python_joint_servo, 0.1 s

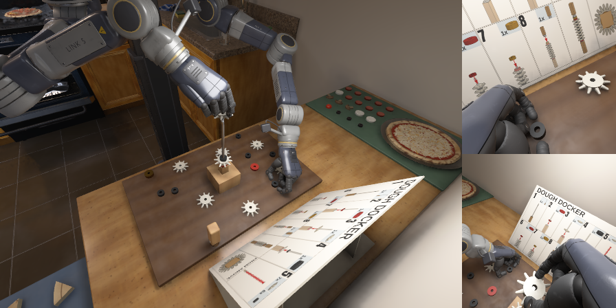R joints 33 85 -68 96 75 -72 51, 521 -13 302, -11 36 -93, 95 30 0, 17, tips 16 25 124, 15 67 125, 7 45 62, -11 43 56, -22 42 51. L joints 38 66 -100 63 81 -28 24, 626 121 13, -6 -40 -91, -99 14 0, 19, tips 17 -23 106, 17 -71 108, 6 -43 74, -10 -40 66, -21 -39 59. Torso joints 587. Base. Camera 878 -225 584, -57 39 -72, 55 84 2
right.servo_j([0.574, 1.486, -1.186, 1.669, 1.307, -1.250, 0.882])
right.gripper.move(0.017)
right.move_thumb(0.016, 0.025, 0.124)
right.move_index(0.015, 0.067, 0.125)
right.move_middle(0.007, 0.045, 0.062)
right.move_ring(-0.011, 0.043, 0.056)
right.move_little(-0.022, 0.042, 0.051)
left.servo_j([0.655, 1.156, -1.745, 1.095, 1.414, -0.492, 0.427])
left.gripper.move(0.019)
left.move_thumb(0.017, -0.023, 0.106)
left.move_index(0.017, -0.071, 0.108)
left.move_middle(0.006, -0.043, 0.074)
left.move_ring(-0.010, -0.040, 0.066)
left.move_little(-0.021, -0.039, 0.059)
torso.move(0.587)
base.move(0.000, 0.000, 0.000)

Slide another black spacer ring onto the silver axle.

right.servo_j([0.573, 1.487, -1.186, 1.669, 1.306, -1.251, 0.883])
right.gripper.move(0.001)
right.move_thumb(0.017, 0.037, 0.121)
right.move_index(0.016, 0.056, 0.122)
right.move_middle(0.007, 0.044, 0.063)
right.move_little(-0.022, 0.042, 0.050)
left.gripper.move(0.016)
left.move_thumb(0.018, -0.027, 0.106)
left.move_index(0.018, -0.067, 0.108)
left.move_ring(-0.010, -0.040, 0.065)
